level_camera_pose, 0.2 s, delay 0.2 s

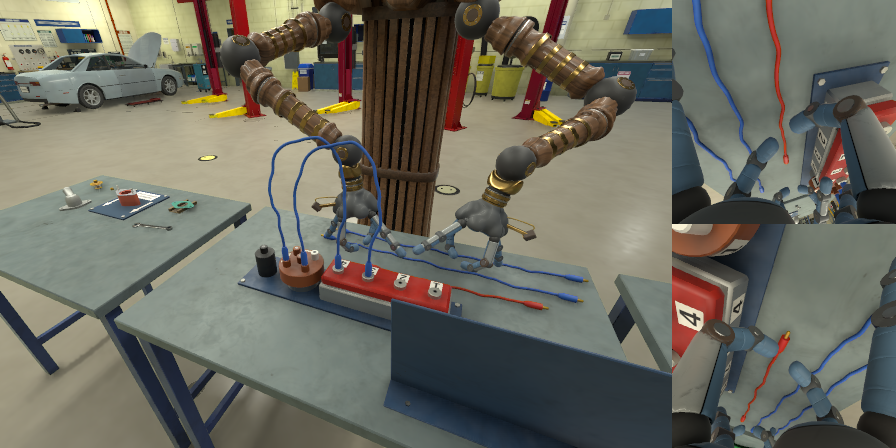R 64 518 747, 14 98 -16, 71 1 70, 26, tips 0 -23 163, 143 0 160, 0 23 163, -145 0 159. L 316 511 656, -35 93 -11, 29 0 -96, 26, tips 0 23 163, 146 0 157, 0 -23 163, -146 0 157. Base. Camera 592, -1 51 86, 100 2 0
R516629437514598484571501570026t500500500i500500500m500500500r500500500 L579628414465593489529500404026t500500500i500500500m500500500r500500500 B500500500

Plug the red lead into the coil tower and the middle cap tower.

R529637432500600499560500580026i504500496r498500498 L605630400481598501497500400026m499500500
